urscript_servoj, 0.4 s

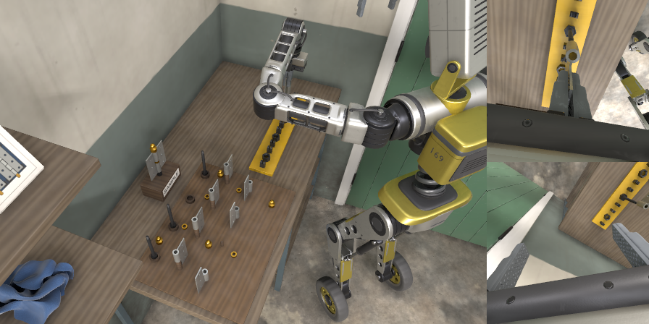R joints 151 -1 -125 60 -23 101 -134, 404 -5 477, 0 0 -100, 0 100 0, 110. L joints 90 51 -76 96 -88 104 0, 462 255 227, -1 1 -100, -72 -70 0, 3. Torso joints 426. Base. Camera -488 846 1082, 59 -26 -76, -40 -92 0
servoj([2.6324, -0.0143, -2.1875, 1.0424, -0.4098, 1.7592, -2.3311]) # right
rq_move(0) # right
servoj([1.5776, 0.8872, -1.3307, 1.6788, -1.5385, 1.8212, -0.0031]) # left
rq_move(249) # left
set_torso([0.426])
set_base([0.000, 0.000, 0.0000])

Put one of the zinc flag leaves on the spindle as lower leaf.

servoj([2.6323, -0.0141, -2.1871, 1.0416, -0.4093, 1.7603, -2.3314]) # right
servoj([1.5650, 0.8849, -1.3363, 1.6780, -1.5490, 1.8028, -0.0050]) # left
rq_move(255) # left
set_base([0.000, 0.000, 0.0003])
